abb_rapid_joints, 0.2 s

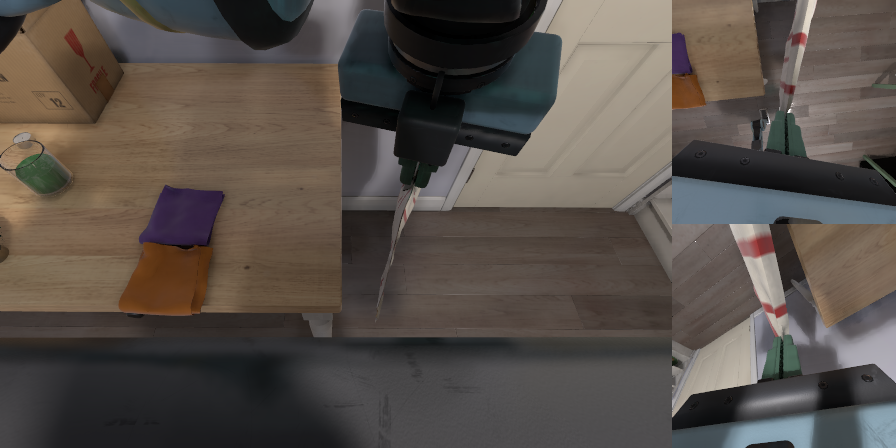R joints 118 26 -72 70 78 -94 -119, 655 -170 1120, 32 8 -94, 28 95 17, 2. L joints 127 4 -76 107 98 -97 86, 353 -70 1120, 16 -9 -98, -32 -95 3, 2. Torso joints 441. Base. Head 0 58. Camera 163 0 1338, 53 0 -85, 0 -100 0
T_ROB_R: MoveAbsJ [117.5,25.5,-72.2,70.4,77.6,-93.6,-119.2], vmax, fine, tool0;
T_ROB_R: g_MoveTo 2.1;
T_ROB_L: MoveAbsJ [126.7,3.8,-76.1,106.6,97.7,-97.4,85.9], vmax, fine, tool0;
T_ROB_L: g_MoveTo 1.8;
Set_torso [440.8];
Set_base [0.0,0.0,0.0];
Set_head [0.0,58.3];

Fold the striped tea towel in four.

T_ROB_R: MoveAbsJ [117.6,21.7,-72.2,68.4,77.9,-93.4,-123.3], vmax, fine, tool0;
T_ROB_R: g_MoveTo 0.0;
T_ROB_L: MoveAbsJ [126.9,3.8,-76.3,107.7,99.1,-96.6,93.5], vmax, fine, tool0;
T_ROB_L: g_MoveTo 0.0;
Set_torso [439.2];
